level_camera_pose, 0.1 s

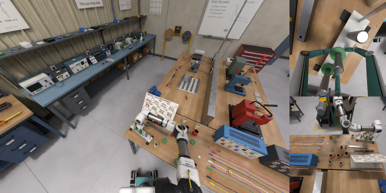R -44 1088 467, 0 100 0, -63 0 -78, 58, tips 0 -34 200, 31 18 199, -31 18 200. Base. Camera 1136, 0 73 68, 100 0 0
R489772367500600500437500422058t500500500i500500500m500500500 B500500500

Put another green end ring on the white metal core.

R489772367500600500437500422064t500497500i502501500m498501500
